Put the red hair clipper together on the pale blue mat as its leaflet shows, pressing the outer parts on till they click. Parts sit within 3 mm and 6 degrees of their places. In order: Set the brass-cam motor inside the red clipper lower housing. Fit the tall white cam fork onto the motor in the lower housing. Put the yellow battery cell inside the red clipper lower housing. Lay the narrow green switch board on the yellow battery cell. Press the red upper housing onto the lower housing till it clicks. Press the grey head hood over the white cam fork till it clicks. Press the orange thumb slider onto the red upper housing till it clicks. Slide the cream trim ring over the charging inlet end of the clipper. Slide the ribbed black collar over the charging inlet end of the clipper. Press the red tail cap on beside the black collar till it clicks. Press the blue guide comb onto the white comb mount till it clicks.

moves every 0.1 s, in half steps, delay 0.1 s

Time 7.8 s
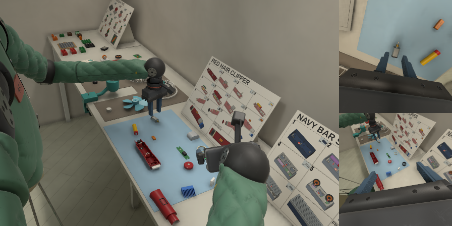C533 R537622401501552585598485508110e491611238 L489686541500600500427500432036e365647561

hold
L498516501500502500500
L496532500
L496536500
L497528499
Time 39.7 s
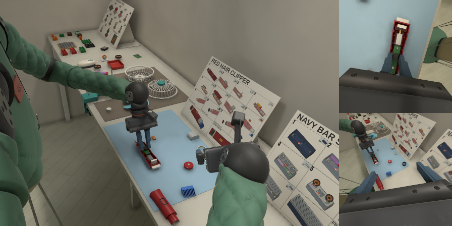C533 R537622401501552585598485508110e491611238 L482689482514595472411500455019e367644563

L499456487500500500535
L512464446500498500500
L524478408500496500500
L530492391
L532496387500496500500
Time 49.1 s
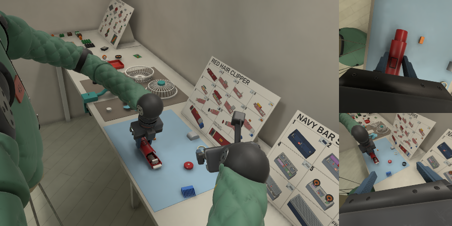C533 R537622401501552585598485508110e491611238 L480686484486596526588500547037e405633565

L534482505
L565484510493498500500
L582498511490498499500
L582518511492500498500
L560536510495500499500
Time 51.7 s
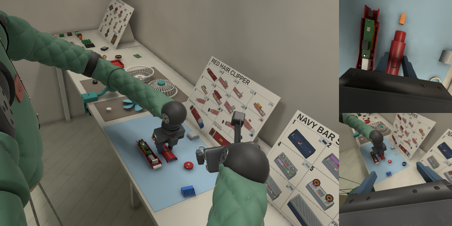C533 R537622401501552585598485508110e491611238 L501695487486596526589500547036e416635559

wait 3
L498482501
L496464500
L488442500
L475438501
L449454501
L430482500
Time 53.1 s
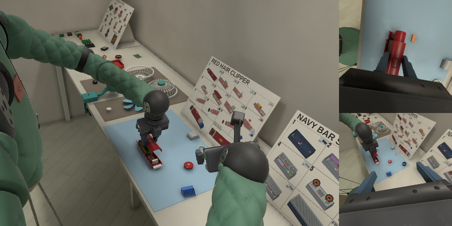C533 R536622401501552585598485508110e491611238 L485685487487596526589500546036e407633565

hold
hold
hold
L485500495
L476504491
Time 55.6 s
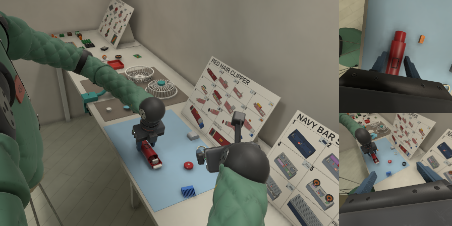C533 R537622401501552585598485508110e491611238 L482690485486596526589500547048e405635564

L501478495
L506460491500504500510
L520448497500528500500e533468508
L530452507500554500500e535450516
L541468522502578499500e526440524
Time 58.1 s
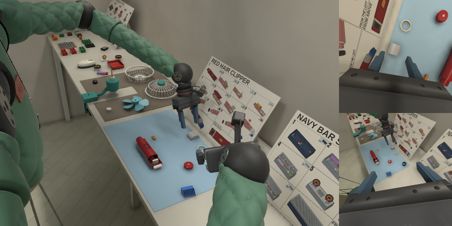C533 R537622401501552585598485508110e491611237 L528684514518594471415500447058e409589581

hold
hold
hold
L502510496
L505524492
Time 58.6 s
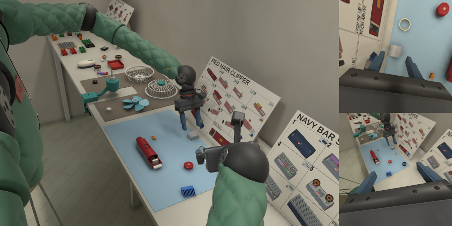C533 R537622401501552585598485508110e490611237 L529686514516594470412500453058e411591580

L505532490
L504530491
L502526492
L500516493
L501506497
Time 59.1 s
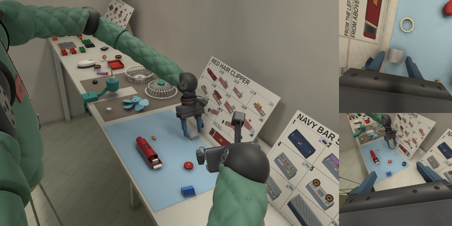C533 R537622401501552585598485508110e491611237 L530693512516594470412500453058e415595578

hold
hold
L496498500499500498474
hold
hold
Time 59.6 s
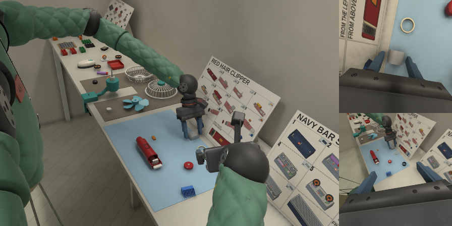C533 R537622401501552585598485508110e490611237 L531694511516594470412500453057e415596578

hold
hold
hold
L498476501
L496452498
L487432487e500468507
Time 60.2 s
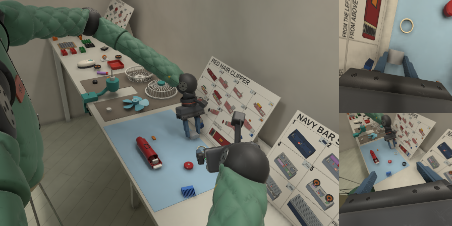C533 R537622401501552585598485508110e490611237 L531692511517594469412500453041e414595578

L472428470
L449450447
L432482427
L425498415
L424498413e497508499
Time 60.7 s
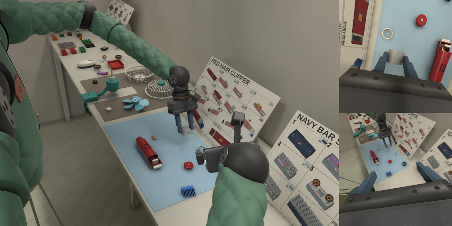C533 R536622401501552585598485508110e490611237 L520681499517594470412501453041e410589581

L423498411e502506499
L424498413
L423500416
L427500418
L437504431
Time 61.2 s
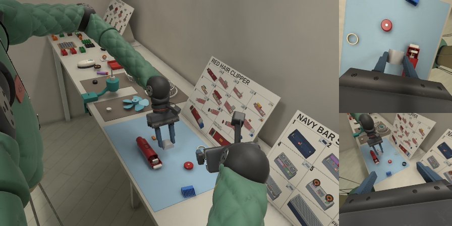C533 R537622401501552585598485508110e491611237 L501681476517594470412501453041e409592581

L451508446e512518493
L469512468
L486512485
L495508496
hold
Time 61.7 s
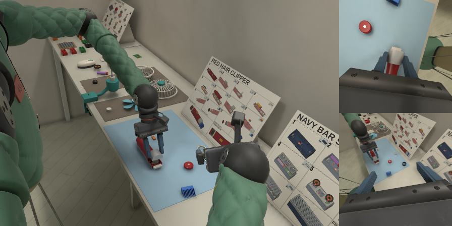C533 R537622401501552585598485508110e491611238 L492684466516594469412500453041e410596579

hold
hold
L496508500
L496520500500498500500
L494524501
L496520505
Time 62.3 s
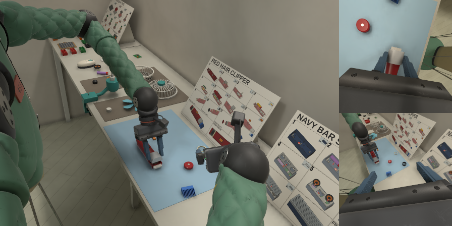C533 R537622401501552585598485508110e491611237 L492687466517594470412500452041e410598579

L496516505
L497514502
L497514499
L497520499
L498526501
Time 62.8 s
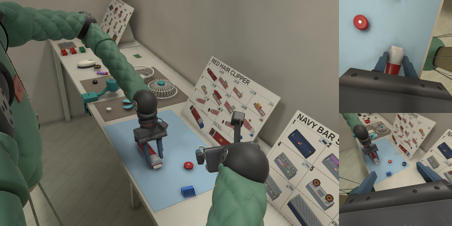C533 R536622401501552585598484508110e491611237 L492689466517594469412500452041e409600578

L498532501
hold
hold
L497514499
L497500499e511496498
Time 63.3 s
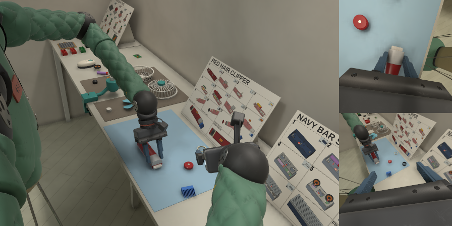C533 R536622401501552585598485508110e491612238 L492690466517594469412500452041e409600578

L497496499
L497496499502500499512
hold
L496496500500500500500
hold
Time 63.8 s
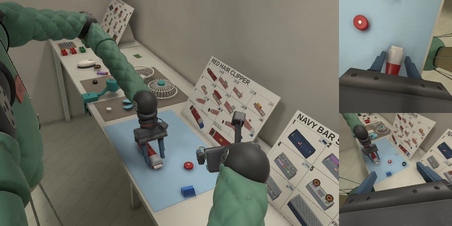C533 R537622401501552585598485508110e491611238 L492690466517594470412501452053e410600578

L497494502
L495478508
L491458520500500500475
L487450548503502501500
L484456578504504502500
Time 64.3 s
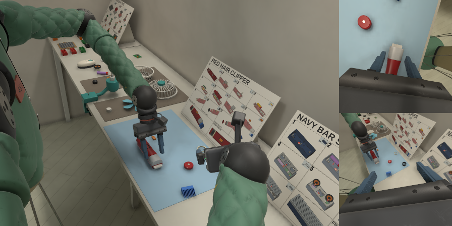C533 R537622401501552585598485508110e491611238 L491684469517594470412500452053e408597580

L486472604507504503500e438452526
L488492615507504503500e438460521
L491504620507504503500e440466517
L493508619507506503500e447472513
L494514597507506503500
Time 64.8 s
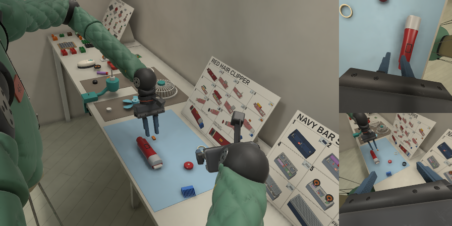C533 R537622401501552585598485508110e491611237 L488681496513596474410500456028e391586586

L495522576
L497524542504502502500
L500518516
L500510500
hold
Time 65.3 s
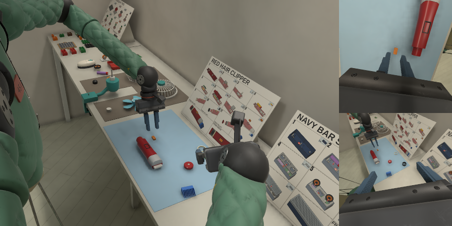C533 R537622401501552585598485508110e491611237 L488686509511597477409500458028e385585587

hold
hold
L498512497500498500500
L500524493
L502532492500498500500
L502530492
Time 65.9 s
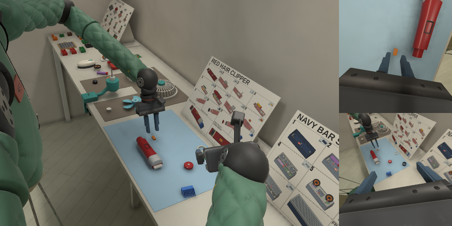C533 R536622401501552585598485508110e491611237 L488689508511597477410500457028e386586587

L500526493
L500516496
L499506498
L499502498
hold
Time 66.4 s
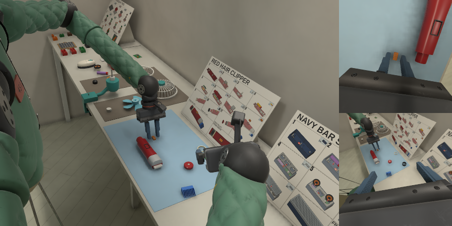C533 R537622401501552585598485508110e491611237 L489694507511597477410500457028e388589586

hold
L498496501499498498472
hold
L498498501500500500500
hold
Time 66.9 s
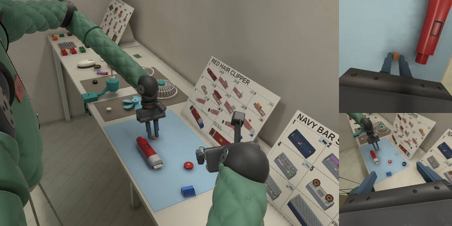C533 R537622401501552585598485508110e491611237 L489694507512596477410500456011e388590586

hold
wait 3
L497476499
L496452498e500476504
L493430481
L488428458500498500500
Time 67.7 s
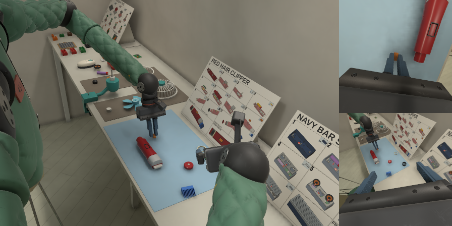C533 R537622401501552585598485508110e491611237 L489690507512597477410500456011e387587586

L481450427
L477474404500496500500
L477496404
L481504423e547522488
L488510453497498499500e533512492
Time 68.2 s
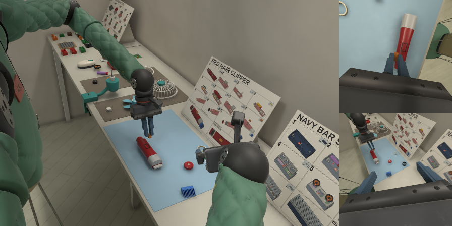C533 R537622401501552585598485508110e491611237 L485680489512597478411500454011e393587585

L493510476e519512493
Le508506498
L496502500500500500500
hold
hold
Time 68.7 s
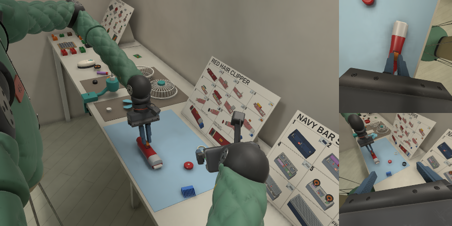C533 R537622401501552585598485508110e491611238 L483682482512596477411500454011e397589584

L498506501
L499512503500502500500
L498516501
L498514501
L498514501
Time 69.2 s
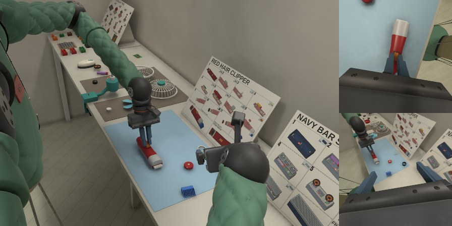C533 R537622401501552585598485508110e491611237 L484685482512596477411500454011e397590584

L498518501
L498526501
L498530501
L498532501
hold
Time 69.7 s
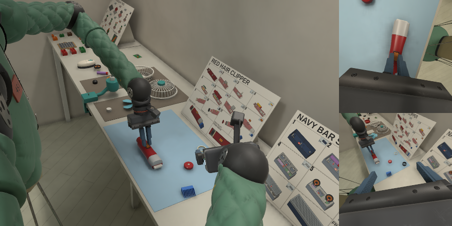C533 R536622401501552585598484508110e491611238 L484685483513596476411500454011e397591584

hold
hold
L498514501
L498500501
L498496501
L497496499502500499511
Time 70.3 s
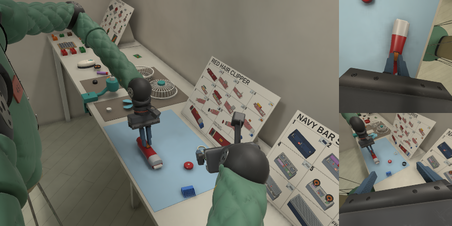C533 R537623401501552585599485508110e491612238 L484685483512596476411500454011e397591584

hold
hold
hold
L497496502
L500480507500498500500
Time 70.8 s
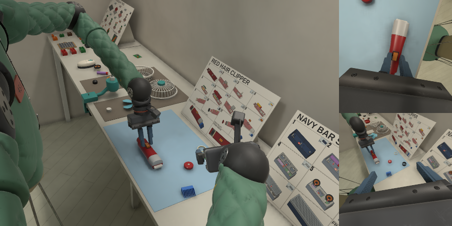C533 R536622401501552585598485508110e491611237 L484685482512597477411500454022e397591584

L505464511496492498530
L534464517488472491500e482492504
L566474521479450485500e480506503
L592488521475434478500e485528498
L601498520474428473500e490548492
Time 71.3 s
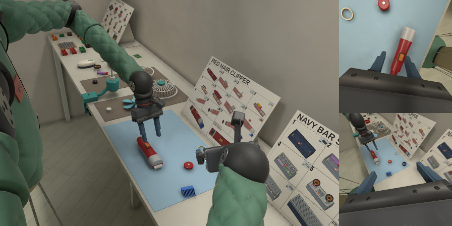C533 R537622401501552585598485508110e491611237 L491678485522594473421501438052e393590585

L606504520476426468500
L606504520481428465500
L605510516486432466500
L599518512492440467500e532606457
L580526508495458477500
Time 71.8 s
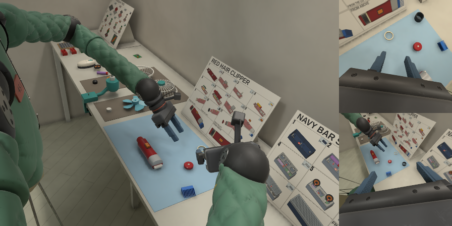C533 R537622401501552585598485508110e491611237 L517680490559579482472500404052e392607580

L559526504499476487500
L536520502500488493500
L518514499
L505506501
hold
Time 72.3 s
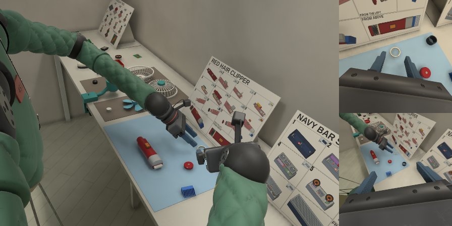C533 R537622401501552585598485508110e491611238 L531686491570571495493500400052e398621574

hold
hold
L511510498
L522522498
L528528497
